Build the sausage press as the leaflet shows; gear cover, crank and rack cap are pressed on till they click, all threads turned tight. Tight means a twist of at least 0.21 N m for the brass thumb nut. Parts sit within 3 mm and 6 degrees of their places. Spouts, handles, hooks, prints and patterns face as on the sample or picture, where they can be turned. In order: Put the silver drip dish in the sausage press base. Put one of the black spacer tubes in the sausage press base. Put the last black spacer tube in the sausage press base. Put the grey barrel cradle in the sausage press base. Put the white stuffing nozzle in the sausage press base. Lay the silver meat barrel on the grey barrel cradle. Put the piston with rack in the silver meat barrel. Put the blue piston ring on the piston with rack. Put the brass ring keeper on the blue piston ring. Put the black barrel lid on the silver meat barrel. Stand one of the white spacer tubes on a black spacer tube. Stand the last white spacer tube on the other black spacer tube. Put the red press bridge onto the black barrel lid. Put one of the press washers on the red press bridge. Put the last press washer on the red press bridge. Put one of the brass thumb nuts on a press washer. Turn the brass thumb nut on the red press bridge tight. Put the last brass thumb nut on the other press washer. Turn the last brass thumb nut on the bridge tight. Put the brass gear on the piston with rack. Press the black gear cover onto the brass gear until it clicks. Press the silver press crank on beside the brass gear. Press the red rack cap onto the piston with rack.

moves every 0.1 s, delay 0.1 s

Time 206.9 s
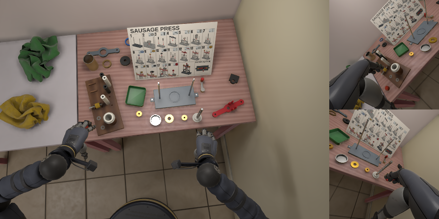C574 R530730275500600500515500599096t515488623i521606624m504606625r487607622l472604602e580719202 L424717280500600500485500401096t515512623i521394624m504394625r487393622l472396602e353705228

hold
R498497498500499500500
R494492495500496500500
R488483491500492500500
R482474487500488500500
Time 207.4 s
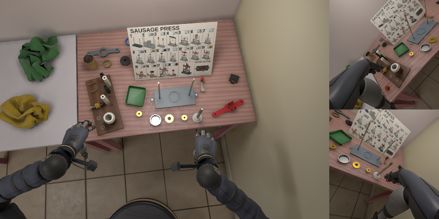C574 R527727273500600500509500600096t515488623i521606624m504606625r487607622l472604602e579717203 L424717280500600500485500401096t515512623i521394624m504394625r487393622l472396602e353705228

R477468484500486500500
R475465481500484500500
R474464481500483500500
R475465481500484500500e490478509
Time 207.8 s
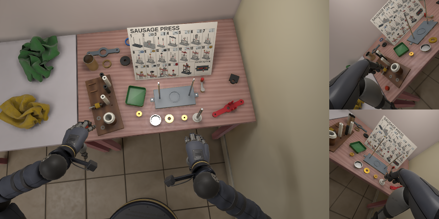C574 R518714267500600500489500599096t515488623i521606624m504606625r487607622l472604602e577713206 L424717280500600500485500401096t515512623i521394624m504394625r487393622l472396602e353705228

R477469484500486500500e494473504
R481473486500488500500e495475502
R486480489499491500500
R491487493499494500500
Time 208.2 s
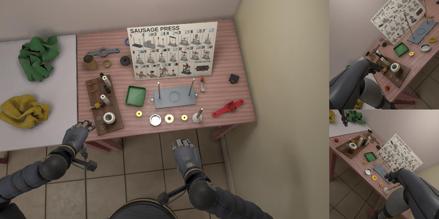C574 R509701260500600500470500595096t515488623i521606624m504606625r487607622l472604602e574703208 L424717280500600500485500401096t515512623i521394624m504394625r487393622l472396602e353705228

R495493497500496500500
hold
hold
hold
B501500501
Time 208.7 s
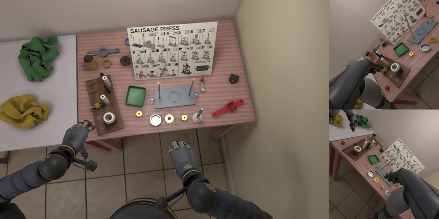C574 R507699259500600500465500594096t515488623i521606624m504606625r487607622l472604602e572701209 L424717280500600500485500401096t515512623i521394624m504394625r487393622l472396602e353705228

B507500504
R500500500 B517500510
B529500518
B540501525
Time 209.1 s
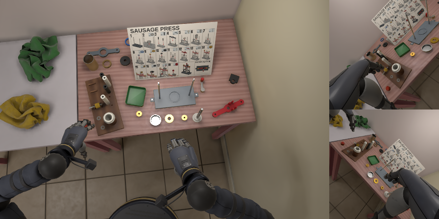C574 R506698263500600501464500593096t515488623i521606624m504606625r487607622l472604602e571701219 L422717283500600500487500401096t515512623i521394624m504394625r487393622l472396602e351705232

L499502503 B550501532
R498501502 L498501501 B557502535
B562502538
B566503540
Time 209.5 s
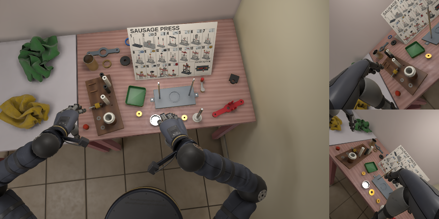C574 R496699290500600500455500589096t515488623i521606624m504606625r487607622l472604602e565701253 L411717301500600500496500400096t515512623i521394624m504394625r487393622l472396602e345705244

B567503541
B566503540
B563502537
B559502534
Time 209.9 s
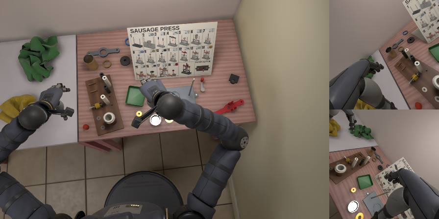C574 R479699322500600500444500583096t515488623i521606624m504606625r487607622l472604602e553701293 L394717323500600500509500400096t515512623i521394624m504394625r487393622l472396602e336705257

B552502531
B542501526
B532501518
R502498497 L502498498 B521500512
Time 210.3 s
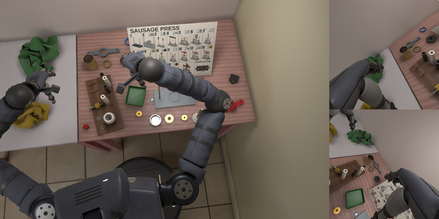C574 R466699342500600500438500578096t515488623i521606624m504606625r487607622l472604602e544701315 L381718336500600500517500401096t515512623i521394624m504394625r487393622l472396602e330705264

hold
B501500493
L501498497 B499500477
R502499498 B500500459
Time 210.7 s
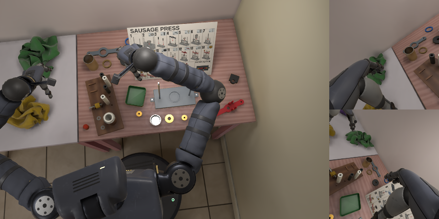C574 R465699347500600500437500578096t515488623i521606624m504606625r487607622l472604602e544701319 L380717340500600500517500401096t515512623i521394624m504394625r487393622l472396602e329705271

L502500502 B500500445
R503501502 L503500502 B500500436
B500500433
L501499499 B500500435
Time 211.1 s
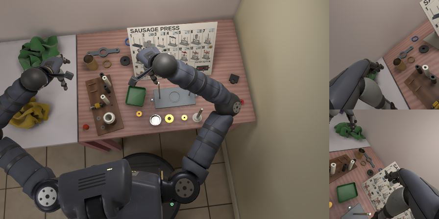C574 R483699345500600500449500586096t515488623i521606624m504606625r487607622l472604602e556701307 L398717351500600500503500400096t515512623i521394624m504394625r487393622l472396602e337705287

B500500443
B500500456
L498500500 B500500472
hold
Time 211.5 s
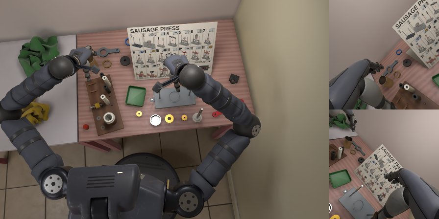C574 R505699338500600500464500593096t515488623i521606624m504606625r487607622l472604602e570701289 L422717359500600500486500401096t515512623i521394624m504394625r487393622l472396602e351705307

R497500500 L497500499
hold
R499500500
hold
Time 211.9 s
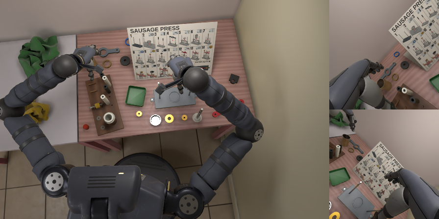C574 R506699337500600500466500594096t515488623i521606624m504606625r487607622l472604602e571701287 L423717359500600500484500401096t515512623i521394624m504394625r487393622l472396602e352705308

hold
hold
hold
hold
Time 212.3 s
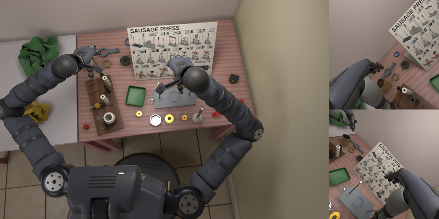C574 R506699337500600500466500594096t515488623i521606624m504606625r487607622l472604602e571701287 L424717359500600500484500401096t515512623i521394624m504394625r487393622l472396602e352705308

Ri501500500r500489501l500498501
Ri502500500m501500500r500458494l502476507
Ri502500500m502500500r502437467l506446496
Rm502500500r503449447l507439468
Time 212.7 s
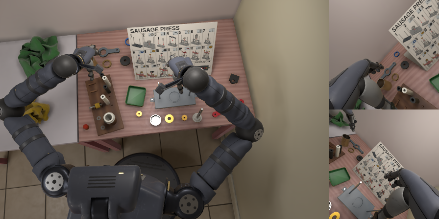C574 R507699337500600500466500594096t515488623i522605624m504606625r487578620l473589608e571701287 L424717359500600500484500401096t515512623i521394624m504394625r487393622l472396602e352705308

Rr502476456l505461455
Rr501496479l501489465
Rl500501483
Rt500501500i501498501m500499500r500501495
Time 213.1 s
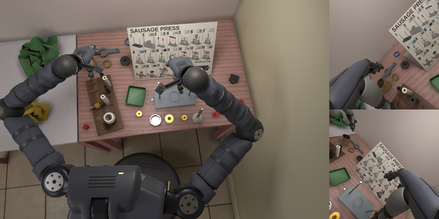C574 R507699337500600500466500594096t515488623i523606624m506606625r490539570l478539563e571701287 L424717359500600500484500401096t515512623i521394624m504394625r487393622l472396602e352705308

R498503497500498500500t500509501i501492501m500491500r500501496l501500497
R496508492500495500500t500511501m500488500
R493516484500490500500t500507501i500495500m500489500
R489524476500486500500t500505500i500496500m500495500
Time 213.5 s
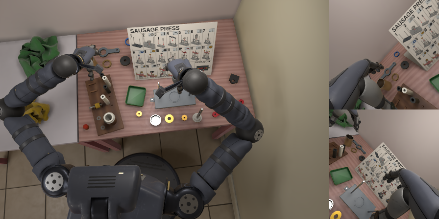C574 R505701335500600500461500592085t515497624i524598625m506597625r490540566l479539560e572702287 L424717359500600500484500401096t515512623i521394624m504394625r487393622l472396602e352705308

R485531471500483500500t500506501m500498500
R483536470499481500500t501519501i499491501m500492500r500500497l500500498
R484541474499482501500t500505500i500498500m500497500r500500499l500500499
R485544479499485501500t500496499m500501500
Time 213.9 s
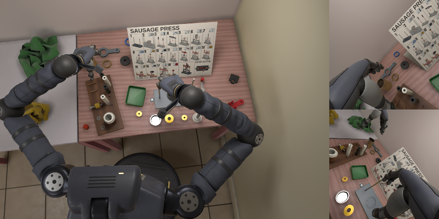C574 R498718322500600500437500578064t516510625i523591626m506589625r490540565l479539559e576714283 L424717359500600500484500401096t515512623i521394624m504394625r487393622l472396602e352705308

R486547485500489500500r500500501l500500501
R487549489500491500500r500500501
R488550491500492500500
R488550492500492500500
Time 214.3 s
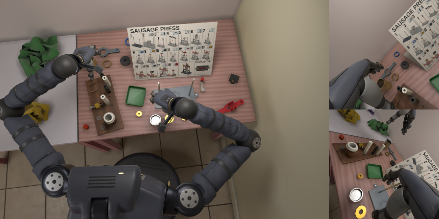C574 R492738317500600500426500568076t515501624i524593626m506593625r490540566l479539559e578727279 L424717359500600500484500401096t515512623i521394624m504394625r487393622l472396602e352705308

R488550493500492500500
R488548493499493501500
R489543494500494501500
R491536494500494500500
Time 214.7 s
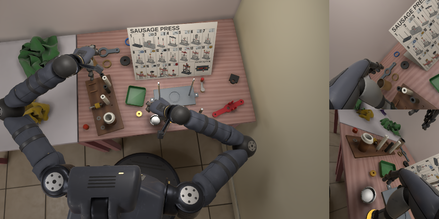C574 R487759314500600500420500559077t515501624i524593626m506593625r490540566l479539560e577739275 L424717359500600500484500401096t515512623i521394624m504394625r487393622l472396602e352705308

R493526495500495500500
R495518497
R498510499500499500500
hold
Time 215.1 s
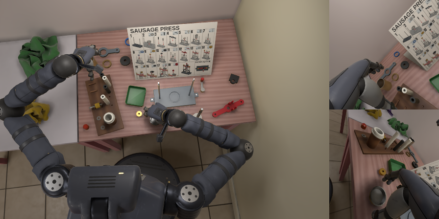C574 R485767313500600500417500555077t515501624i524593626m506593625r490540566l479539560e576743273 L424717359500600500484500401096t515512623i521394624m504394625r487393622l472396602e352705308

R500500500
hold
Rt500502500m500499500
R500503500t500506500i500496500m500495500
R500507501
R500510502t500506500i500496500m500495500
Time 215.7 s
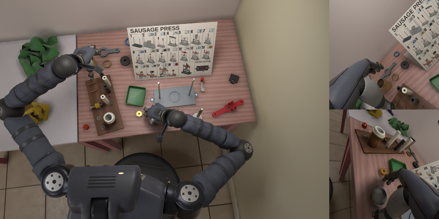C574 R485768313500600500417500555071t515504624i524591626m506590625r490540566l479539560e576744273 L424717359500600500484500401096t515512623i521394624m504394625r487393622l472396602e352705308

R500509501t500505500i500496500m500495500
R500506500t500505500i500496500m500495500
R500503500t500505500i500496500m500495500
Rt500504500i500495500m500495500
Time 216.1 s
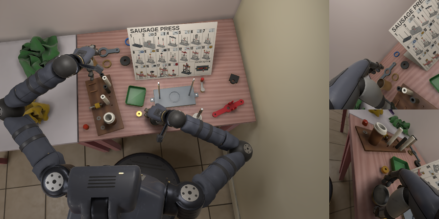C574 R485772313500600500417500555058t515511624i524585626m506583625r490540566l479539560e576745272 L424717359500600500484500401096t515512623i521394624m504394625r487393622l472396602e352705308

Rt500504500i500495500m500495500
Rt500504500i500495500m500495500
Rt500504500i500495500m500495500
Rt500499500i500495500m501500500
Ri500495500
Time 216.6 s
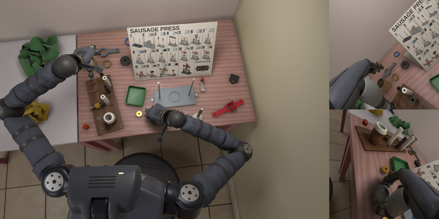C574 R485772313500600500417500555049t515514624i524579626m506578626r490540566l479539560e576745272 L424717359500600500484500401096t515512623i521394624m504394625r487393622l472396602e352705308

Rt500504500i500499500m500497499
Rt500512499i499497500m500494499r500501498l500500498
Rt501519497i499494499m499491498r500500497l501500497
Rt501518497i499492499
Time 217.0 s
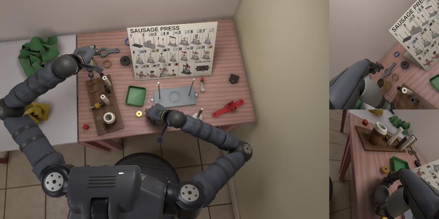C574 R485772313500600500417500555048t515514624i524578626m506577625r490540566l479539559e576745272 L424717359500600500484500401096t515512623i521394624m504394625r487393622l472396602e352705308

Rt501518497i499491498m500490498r500500497l501501497
Rr500500497
R501496500500501500500l500500498
R502490501500502500500r500500497l500500498
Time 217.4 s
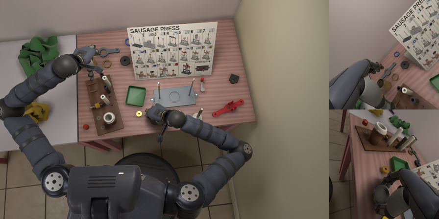C574 R485772313500600500417500556046t515516624i524577625m506577625r490540561l479540555e576745272 L424717359500600500484500401096t515512623i521394624m504394625r487393622l472396602e352705308

R508485504500509500500
R515482509500517500500r500501497l500501498
R521480512501523500500e509487497
R523480513500526500500e509486498
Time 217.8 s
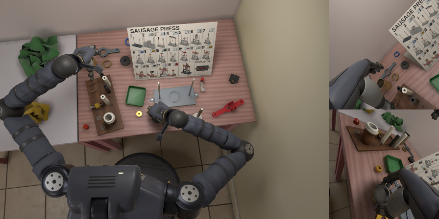C574 R488766315500600500425500566046t515516624i524577625m506577625r490540559l479540553e578743272 L424717359500600500484500401096t515512623i521394624m504394625r487393622l472396602e352705308

R523481515500528500500r499501498l500501499
R523483517500528500500
R521488521500528499500
R518493524500528499500r500502499l500501499
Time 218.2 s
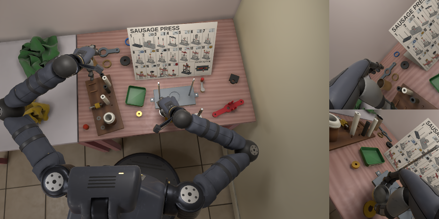C574 R499757323499600500461500592046t515516624i524577625m506577625r490542556l478541552e580737273 L424717359500600500484500401096t515512623i521394624m504394625r487393622l472396602e352705308

R515500528500528500500
R513506531500527500500
R511509531500525499500
R509510528500522499500
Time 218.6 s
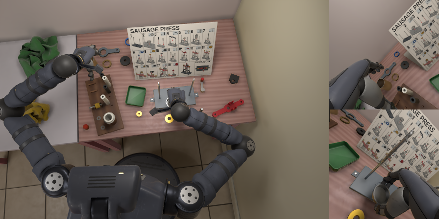C574 R506758335499600499501501600046t515516624i524577625m506577625r490543556l478542551e574738279 L424717359500600500484500401096t515512623i521394624m504394625r487393622l472396602e352705308

R506508522501516499500
R504506514501511500500
R502503507501506500500
hold
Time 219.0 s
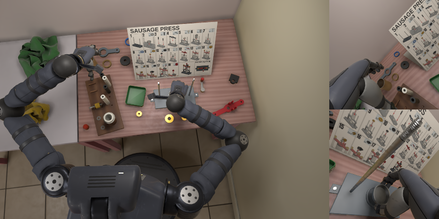C574 R509761343499600500523500597046t515516624i524577625m506577625r490543556l478542551e570740282 L424717359500600500484500401096t515512623i521394624m504394625r487393622l472396602e352705308

hold
R500501500
R500506500500500499500
R500513499499500498500
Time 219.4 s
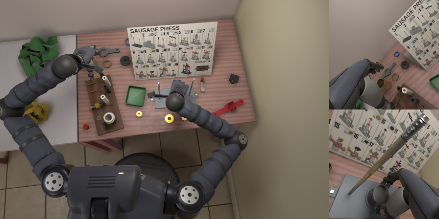C574 R509762343500600500523500597046t515516624i524577625m506577625r490543556l478542551e570740282 L424717359500600500484500401096t515512623i521394624m504394625r487393622l472396602e352705308

R499515498
R499513499500500499500
R500509499
R500506500
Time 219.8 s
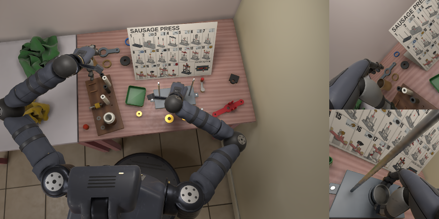C574 R509768343502600500524500597046t515516624i524577625m506577625r490543556l478542551e570743281 L424717359500600500484500401096t515512623i521394624m504394625r487393622l472396602e352705308

R500503500
hold
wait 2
Li501500500r500508501l500501501
Li502500500m501500500r500538496l502520507
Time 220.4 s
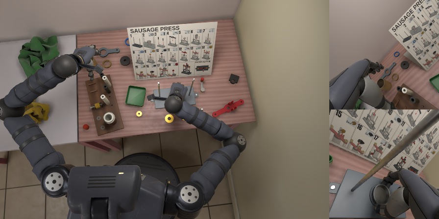C574 R509769343502600500524500597046t515516624i524577625m506577625r490543556l478542551e570743281 L424717359500600500484500401096t515512623i521394624m504394625r488395622l472396602e352705308

Li502500500m502500500r502563471l505552498
Lr502554450l507562471
Lr502527451l505541452
Li501500500r501505473
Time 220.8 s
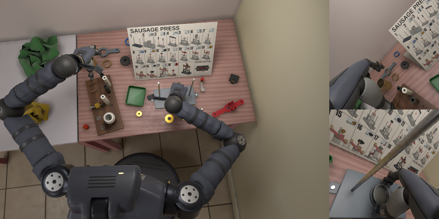C574 R509769343502600500524500597046t515516624i524577625m506577625r490543556l478542551e570743281 L424717359500600500484500401096t515512623i523394624m506394625r490460576l479461578e352705308

Ll500500485
Lr500499497l501500498
Rt500509499i500496500m500495499 L500501499500498500500t500492501i500511501m500508500l501500497
Rt500501500i500499500m500499500 L500504499500493500500t500488501i500515501m500512500
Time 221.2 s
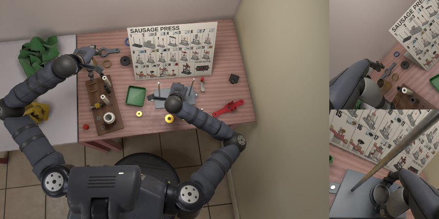C574 R509769343502600500524500597046t515516624i524577625m506577625r490543556l478542551e570743281 L424717359500600500484500401096t515512623i524395624m506394625r490460567l479461563e352705308

Rt500499500i500502500m500502500 L500507498500487500500t500488501i500513500m500512500
Rt500498500i500503500m500503500 L501511497500481500500t500488500i500511500m500512500l500500499
Rt500497500i500504500m500504500 L501514496500476500500t500487500i500512500m500512500e510494507
Rt500493500i500507500m500508500r500499502l500499501 L501516495500473500500t500487500i500513500m500512500e510487506
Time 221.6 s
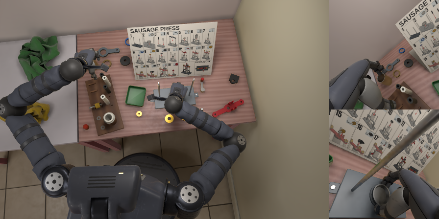C574 R509769343502600500524500597051t515513624i524580625m506579625r490543556l478542551e570743281 L424721358500600500506500400070t515496624i524413625m506410625r490459566l479461560e354705310

R500496500t500494500r500496504l501498505 L500515495500472500500t500488500i500505500m500512500e512483506
R500489499m500504500r500499505l500498503e501492504 L500515495500472500500t500496500i500504500m500505500e513482506
R502481495t500499500r500499503l501498505 L500516495500472500500t500497500m500504500e514481506
R505475488r500501505l500500503 L501517495500472500500e516482507
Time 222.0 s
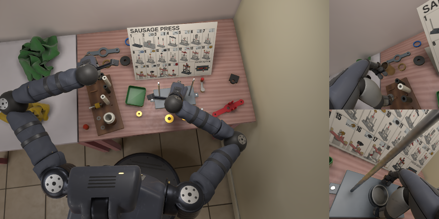C574 R509764342502600500523500597064t515507624i524586625m507586625r490541560l478540555e571740282 L424729356500600500550500414047t515485624i524423625m506422625r490459566l479461560e360697313

R509470479500499500500 L501518495500472500500t501485498i499508499m500509498r500500498l500500498e518482507
R513466471500498500500l500500502e517478492 L501519495500472500500t500496500i500503500m500503500r501500500l501500500e519485508
R516463467499497500500r500500502e525464486 L501521494500472500500t500501500i500499500m500499500e519487507
R518462467499497500500e529453480 L502525493500473500500r500500501l500500501e520489507
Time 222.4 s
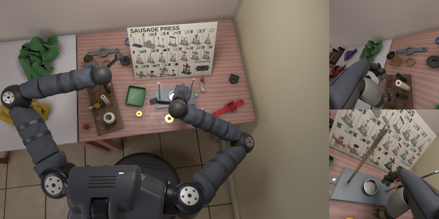C574 R513753333502600500522499598064t515507624i524586625m507586625r490541564l478540558e575735280 L424736354500600500578500437035t516477624i523428625m506427625r490460565l479461559e366692315

R524465469499493500500r500499501l501500501e533458467 L502526493499475500500e519490506
R532471472499487501500r500499501e535473450 L502524494500478500500e518490505
R541478478499481501500e535487435 L502519495500482500500t500501500e515490503
R548485486499477501500l500499501e530494428 L502513496500488500500e510494502
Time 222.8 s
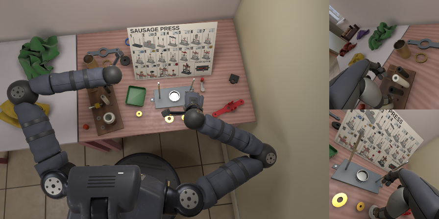C574 R527738319502600500504500600064t515507624i524586625m507586625r490540566l479540559e592718258 L425747351500600500596500470043t515482624i524424625m506424625r490460566l478461560e375686318

R551493495500477501500 L501508498500493500500e506499502
R552499504500481501500 Le502499501
R550506512500485501500 L499501500
R547512519500490501500
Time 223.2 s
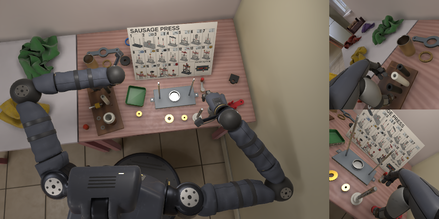C574 R546736319500600500478500597064t515507624i524586625m507586625r490540566l478539560e597716237 L425749350500600500597500477044t515482624i524424625m506424625r490460566l478461560e377685318

R541514520500493500500
R534513518500495499500
R526509513500497499500
R517506509500498500500
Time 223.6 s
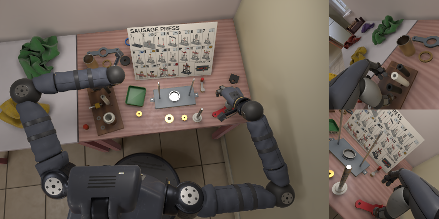C574 R563742327500600500468500595064t515507624i524586625m507586625r490540566l478539560e598716233 L425750350500600500597500476044t515482624i524424625m506424625r490460566l478461560e377685318

R509503505
hold
hold
hold
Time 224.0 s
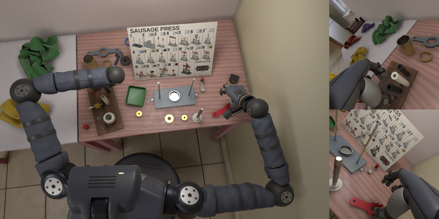C574 R566743328500600500467500594064t515507624i524586625m507586625r490540566l478539560e598716233 L425750350500600500597500476044t515482624i524424625m506424625r490460566l478461560e377685318

R500500500
L500501500t500496500i500504500m500504500
L500505499t500495500i500505500
L499509498i500505500m500505500e502497499
L499514499t500496500i500505500m500504500e504494499
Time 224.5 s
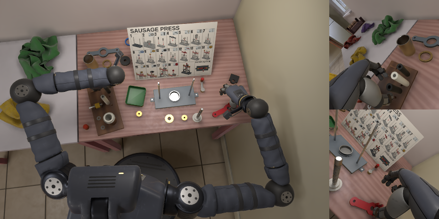C574 R566743328500600500467500594064t515507624i524586625m507586625r490540566l478539560e598716233 L425750350500600500597500476038t515480624i524427625m506427625r490460566l478461560e377686318

L500516500t500496500i500505500m500504500e506493500
L500514500i500505500m500504500e506494500
L500510499t500496500i500505500m501504500e504496500
Lt500496500i500505500m501504500e502498500
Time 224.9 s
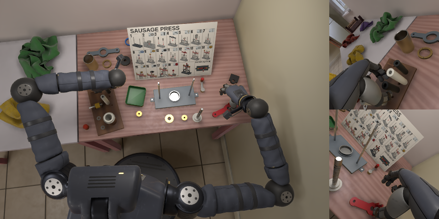C574 R566743328500600500467500594064t515507624i524586625m507586625r490540566l478539560e598717233 L425757350500600500597500476028t515475624i524433625m506432625r490460566l478461560e379683318

L500501500t500496500i500505500m500505500
Lt500496500i500505500m500505500
Lt500496500i500505500m500505500
Lt500496500i500505500m500505500
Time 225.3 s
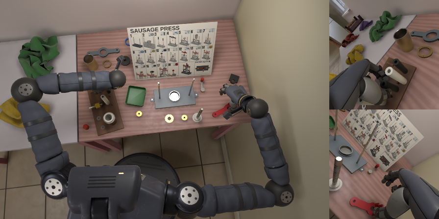C574 R566743328500600500467500594064t515507624i524586625m507586625r490540566l478539560e598717233 L425758350500600500597500476017t515471624i524440626m506438625r490460566l478461560e379683318

Lt500501500i500500499m500505500
Lm500505500
Lt500494498i499504499m500501499
Lt501487497i499507499m500501498r500500498l501500498
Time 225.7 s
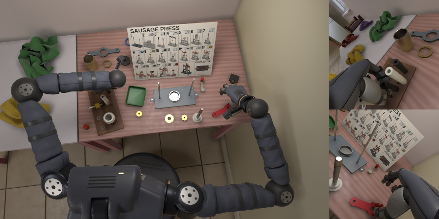C574 R566743328500600500467500594064t515507624i524586625m507586625r490540566l478539560e598717233 L425758350500600500597500476015t515472625i524441625m507442626r490460566l478461560e379683318

L500499500t501488497i499506499r500500497
L500492500t501489497i499506498m499503498l501499497
L501485499500501500500i499507497m499504498r500500497
L506479497500505500500r500500497l501500497
